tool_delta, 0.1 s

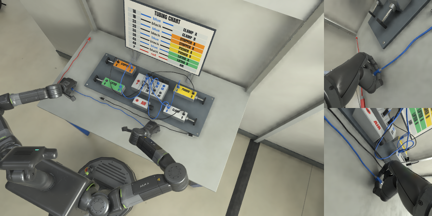R -49 1276 333, 22 97 -13, 43 2 90, 3, tips 18 34 106, 18 58 107, 7 44 65, -10 41 58, -22 41 53. L -579 1276 618, -24 97 9, -41 -2 -91, 2, tips 18 -34 106, 19 -58 107, 7 -44 65, -10 -41 58, -22 -41 52. Base. Camera 2094, 0 93 36, 100 0 0

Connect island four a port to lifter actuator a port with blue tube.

R498500500503481499498t500503499i500497499m500500500r500500500l501499500 L498501501497481501498t501498499i500503499m500500500r500500500l500500500 B500500500
